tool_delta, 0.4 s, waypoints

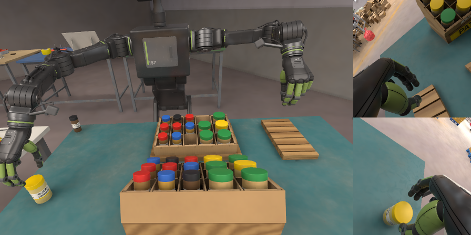R -461 404 408, 0 100 1, -22 1 -98, 55, tips 15 12 124, 24 82 125, 7 82 125, -10 40 66, -21 39 60. L 346 312 593, -1 100 0, 5 0 100, 15, tips 15 -32 124, 24 -62 126, 7 -62 125, -10 -41 66, -21 -39 59. Base. Camera 1317, -4 51 86, 100 7 0

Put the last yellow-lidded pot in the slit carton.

R499501537500500500503t500498500i499502500m500502500r500500500l500500500 L501499500500500500499t500500500i500499500m501500499r500500499l501500500 B500500500
